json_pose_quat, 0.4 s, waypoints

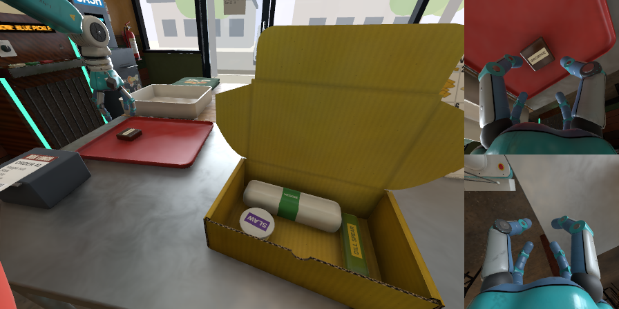R 352 -271 174, 20 9 -98, 71 -70 8, 46, tips 0 -30 123, 29 0 123, 0 29 123, -30 0 123. L 405 669 93, 1 3 -100, -87 -49 -3, 79, tips 0 46 123, 46 0 123, 0 -46 123, -46 0 123. Base. Head 34 34. Camera 150 50 302, 69 46 -56, 56 -83 0
{"right": {"position": [0.352, -0.271, 0.174], "rotation": [0.004, -0.916, -0.386, -0.111], "gripper": 0.046, "thumb": [0.000, -0.030, 0.123], "index": [0.029, 0.000, 0.123], "middle": [0.000, 0.029, 0.123], "ring": [-0.030, 0.000, 0.123]}, "left": {"position": [0.405, 0.669, 0.093], "rotation": [0.016, -0.863, 0.505, 0.001], "gripper": 0.079, "thumb": [0.000, 0.046, 0.123], "index": [0.046, 0.000, 0.123], "middle": [0.000, -0.046, 0.123], "ring": [-0.046, 0.000, 0.123]}, "base": [0.000, 0.000, 0.000], "head": [0.594, 0.592]}

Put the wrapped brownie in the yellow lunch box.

{"right": {"index": [0.030, 0.000, 0.123], "middle": [0.000, 0.030, 0.123], "ring": [-0.029, 0.000, 0.123]}, "left": {"position": [0.408, 0.663, 0.086], "rotation": [0.011, -0.955, 0.296, -0.001], "thumb": [0.000, 0.045, 0.123]}}
